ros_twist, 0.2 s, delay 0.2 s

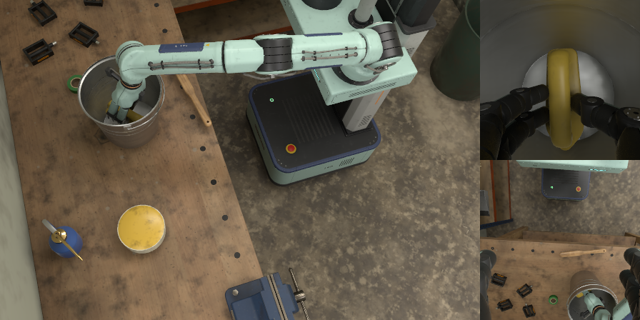R 449 -38 544, 0 0 -100, 0 100 0, 152, tips 0 -92 177, 15 90 178, -15 90 178. L 832 137 86, 22 -7 -97, -74 -66 -12, 22, tips 0 23 176, 15 -22 178, -15 -22 178. Camera 796 923 1443, -17 -36 -92, -95 31 6

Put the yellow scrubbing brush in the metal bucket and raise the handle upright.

right_twist: {linear: {x: 0.000, y: 0.000, z: 0.000}, angular: {x: 0.00, y: 0.00, z: 0.00}}
right_gripper: {position: 0.152}
right_thumb: {thumb_x: 0.000, thumb_y: 0.000, thumb_z: 0.000}
right_index: {index_x: 0.000, index_y: 0.000, index_z: 0.000}
right_middle: {middle_x: 0.000, middle_y: 0.000, middle_z: 0.000}
left_twist: {linear: {x: 0.000, y: 0.000, z: 0.000}, angular: {x: 0.00, y: 0.00, z: 0.00}}
left_gripper: {position: 0.029}
left_thumb: {thumb_x: 0.000, thumb_y: 0.019, thumb_z: 0.001}
left_index: {index_x: 0.000, index_y: -0.017, index_z: 0.001}
left_middle: {middle_x: 0.000, middle_y: -0.017, middle_z: 0.001}
